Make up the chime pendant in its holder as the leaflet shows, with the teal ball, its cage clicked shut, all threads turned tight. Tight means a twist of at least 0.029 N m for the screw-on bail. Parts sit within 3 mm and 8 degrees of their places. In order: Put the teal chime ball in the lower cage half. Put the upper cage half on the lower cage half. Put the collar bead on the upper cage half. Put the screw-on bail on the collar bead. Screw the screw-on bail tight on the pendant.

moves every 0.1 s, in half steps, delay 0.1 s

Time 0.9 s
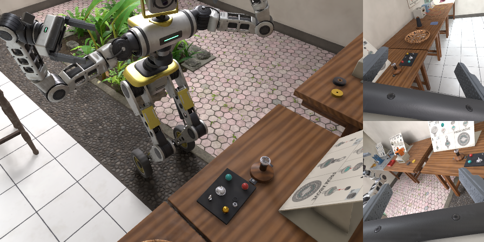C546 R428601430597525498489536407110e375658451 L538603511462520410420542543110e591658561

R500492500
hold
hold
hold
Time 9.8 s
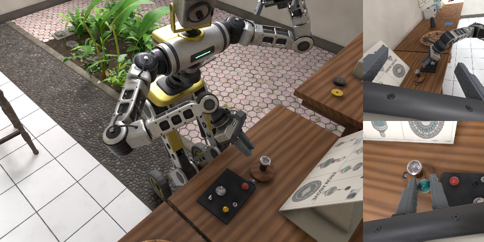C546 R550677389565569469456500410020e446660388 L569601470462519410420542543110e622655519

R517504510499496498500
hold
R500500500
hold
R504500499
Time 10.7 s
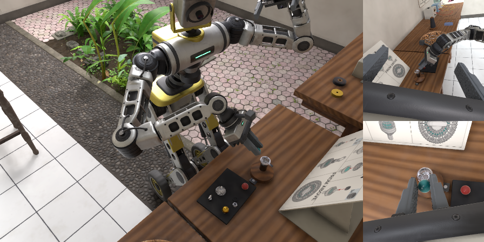C546 R557679389566568470459500409020e454662388 L569601470462519410420542543110e622655519

R528528488
R513528494
R504518499
R500506500
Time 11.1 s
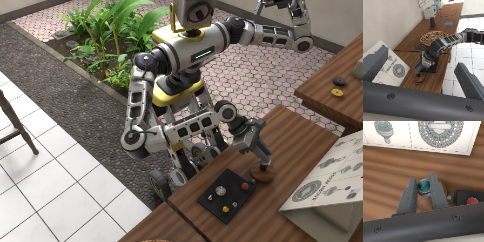C546 R563684386566568470459500409020e458665388 L569601470462519410420542543110e622655519

hold
hold
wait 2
R500500500500500500510
R500500500500500500509
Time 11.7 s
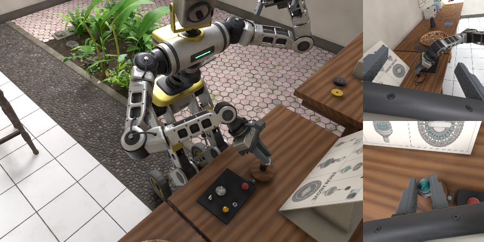C546 R563685386567568470459500409020e458665388 L569601470462519410420542543110e622655519

hold
hold
hold
hold
R488484503
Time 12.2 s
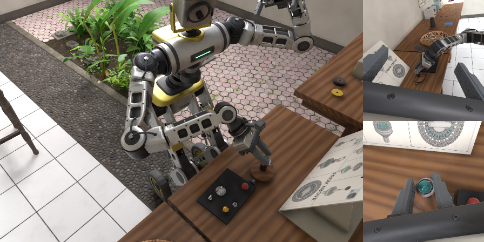C546 R563685386567568470459500409029e458665388 L569601470462519410420542543110e622655519

R472470503
R446476492500508500500e454478498
R423494477500514500497
R408508467501518502500
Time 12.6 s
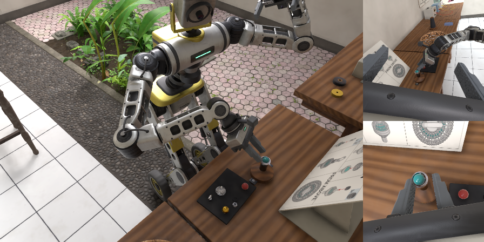C546 R555681385565568467455500411029e453662388 L569601470462519410420542543110e622655519

R403514462502520501500
R402516460501522502500
R405516462501520502500
R416514467501518502500
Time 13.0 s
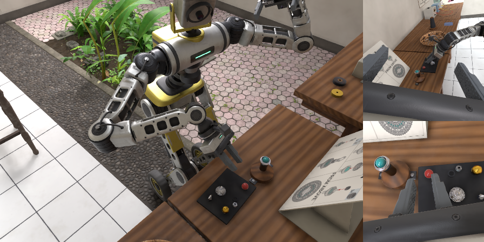C546 R534684378559569458443500418026e434660392 L569601470462519410420542543110e622655519

R430512471501514502497
R453508480501510502500
R472506487500506500500
R486504495
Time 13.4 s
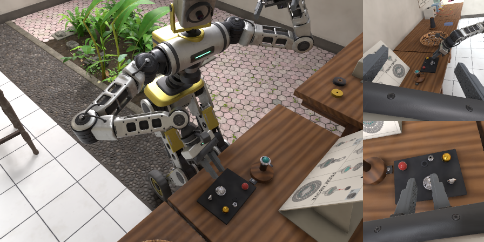C546 R521686372555569454435500424023e420656398 L569601470462519410420542543110e622655519

hold
hold
hold
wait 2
R510514491
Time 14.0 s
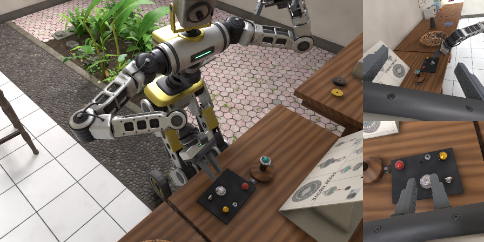C546 R520686372555569453435500424023e418656399 L569601470462519410420542543110e622655519

R520530482500500500497
R525542479
R522546482
R514542490e511510495
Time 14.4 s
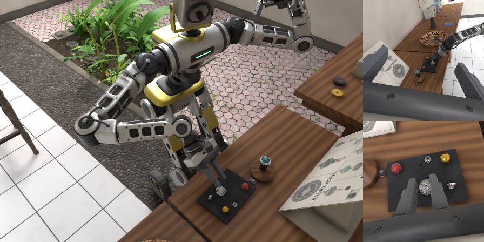C546 R524693369555569453435500424020e422659398 L569601470462519410420542543110e622655519

R505534497
R501518498
hold
hold
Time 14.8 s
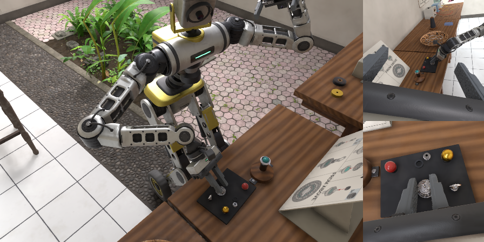C546 R526699367555569453435500424020e423661397 L569601470462519410420542543110e622655519

hold
hold
R500500500500500500480
hold
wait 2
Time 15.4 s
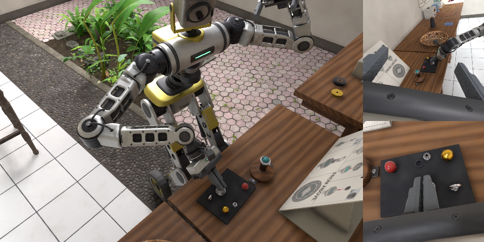C546 R526699367555569453435500424003e423661397 L569601470462519410420542543110e622655519

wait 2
R500480500
R501458502500498500500
R508436508500494500500
R521426515500490500500
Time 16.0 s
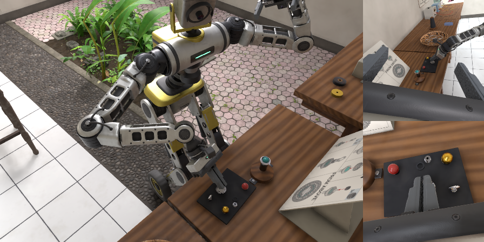C546 R526695368555569453435500424003e423660397 L569601470462519410420542543110e622655519

R542426532500486500500
R563436549500482500500
R576450560500480500500
R581466563500482500500
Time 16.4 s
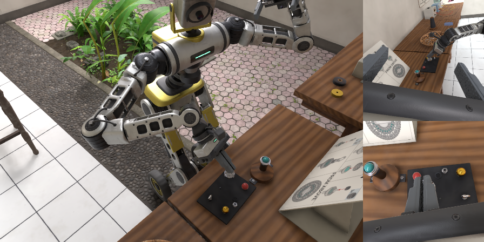C546 R534680374559569459443500418003e431658393 L569601470462519410420542543110e622655519

R576482560500482500500e581500478
R566496553500482500500
R550502538502486499500
R532504527502492499500
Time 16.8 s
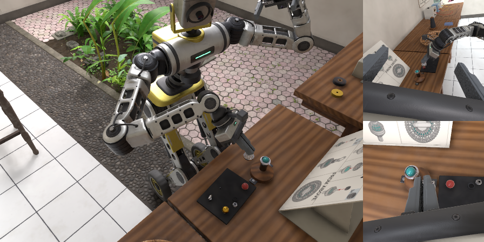C546 R550675387564570468455500411003e448658388 L569601470462519410420542543110e622655519

R516502514499496498500
hold
hold
hold
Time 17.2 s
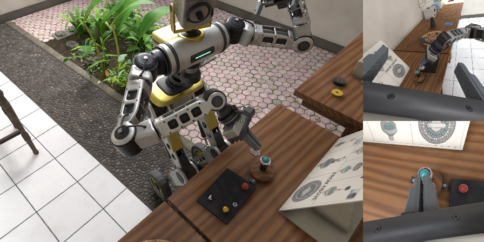C546 R554676390566569470459500409003e452659387 L569601470462519410420542543110e622655519

R516502491
R533504485
R541508483
R537512484
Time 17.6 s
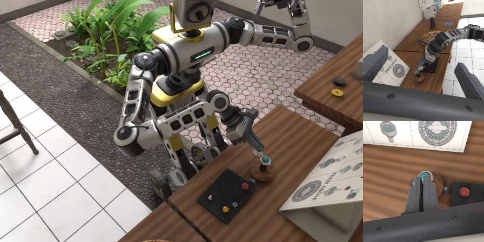C546 R558676389566569470459501409003e455660387 L569601470462519410420542543110e622655519

R524518489500500500500
R511522495
R502514499
R500504500
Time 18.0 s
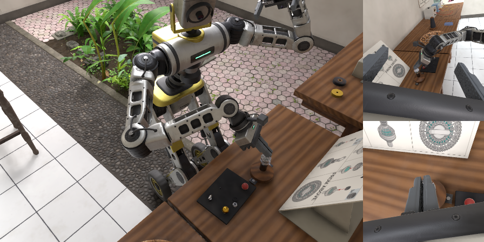C546 R563680386566570471459500409003e460662387 L569601470462519410420542543110e622655519

hold
hold
R500502500
R500504500
R500506500
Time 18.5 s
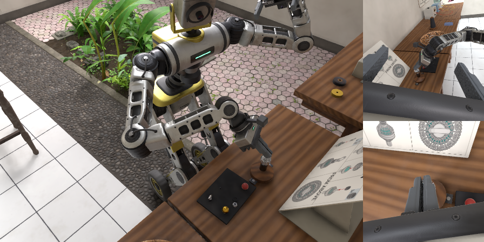C546 R563680386566569470459500409003e459662387 L569601470462519410420542543110e622655519

R500506500
R500508500501500502500
R498510501
R498516501501500504500
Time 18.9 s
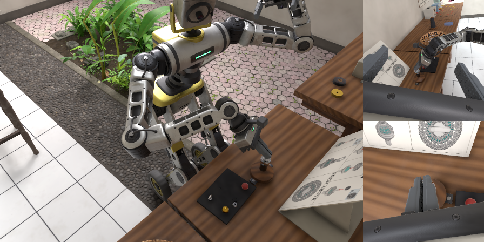C546 R563681386565570470459500409003e459662387 L569601470462519410420542543110e622655519

R498522501503500505500
R496528501504500507500
R496532501505500509500
R496532501
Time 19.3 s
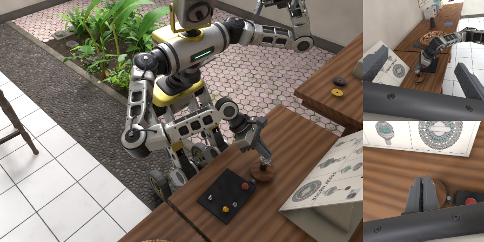C546 R563682386566569470459500409003e459663388 L569601470462519410420542543110e622655519

hold
hold
R498530501504500507500
R498524501503500505500
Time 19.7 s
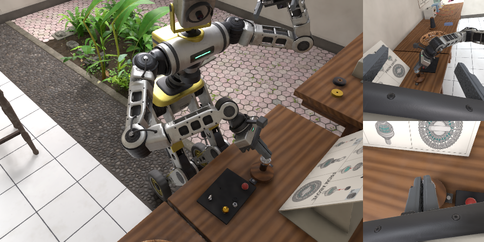C546 R563682386565570470459500409003e459663388 L569601470462519410420542543110e622655519

R500516500503500503500
R499508498502500501500
R501502498500500500500
R502500499
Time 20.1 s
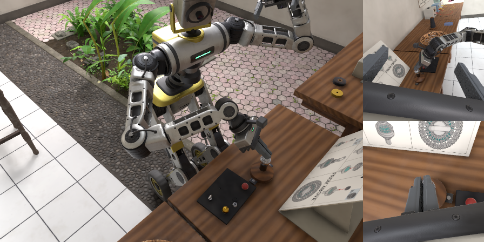C546 R563682386566570471459500409003e459663388 L569601470462519410420542543110e622655519

hold
hold
hold
R500500500500500500519
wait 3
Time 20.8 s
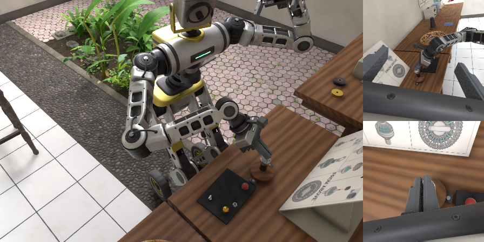C546 R563682386565570471459500409003e460663388 L569601470462519410420542543110e622655519

hold
hold
hold
hold
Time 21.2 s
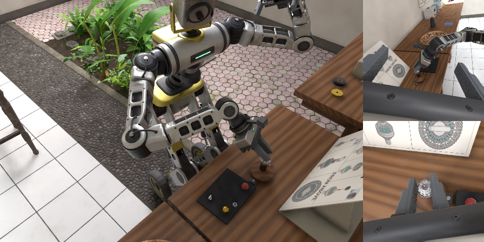C546 R563682386565570471459500409022e459663388 L569601470462519410420542543110e622655519

hold
R488486503
R476474502500502500500
R457482480499514498500
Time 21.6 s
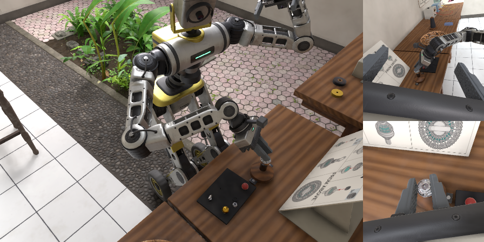C546 R562681386565570471459500409022e459662387 L569601470462519410420542543110e622655519

R444504455499528498503
R437524434499538498500e450500505
R435534427500542500500
R433540423500542500500
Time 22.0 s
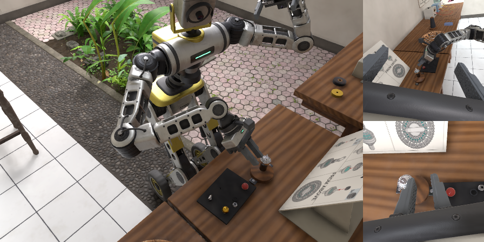C546 R552680378560569459443500418025e450661388 L569601470462519410420542543110e622655519

R436540424498540501500
R445534434498536499500
R455528448498530499500
R467518463500522500500
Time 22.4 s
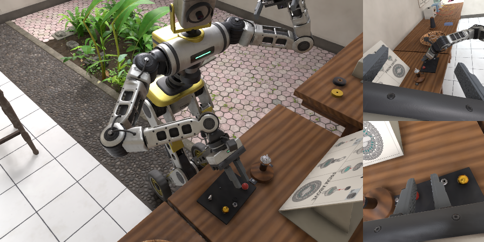C546 R538688363546568443422500437025e442663390 L569601470462519410420542543110e622655519

R479512477500512500500
R491506490500506500500
R497502497
hold
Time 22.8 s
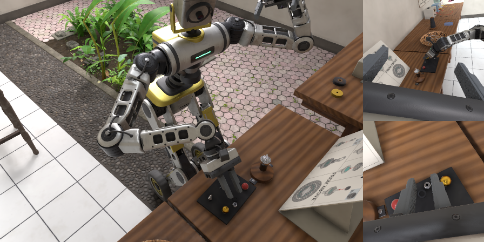C546 R533691357540568438416501446025e440664391 L569601470462519410420542543110e622655519

hold
R505514495
R509530489500500500497
R509542487
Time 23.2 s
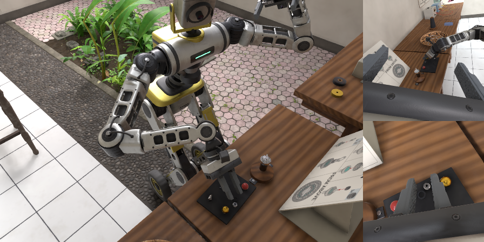C546 R534693357540568438416500446022e440665391 L569601470462519410420542543110e622655519

R508544490
R505540495
R501532498
R500516500
